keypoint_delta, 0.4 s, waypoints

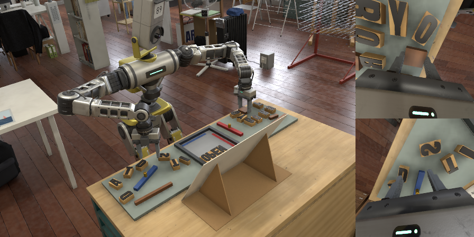R -203 828 1118, 0 100 -1, 100 0 -8, 64. L 269 870 1515, 0 100 0, -62 0 79, 50. Base. Camera 904, -5 51 86, 100 10 0

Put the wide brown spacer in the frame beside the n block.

R500500500 L494463486506499494496499507 B500500500
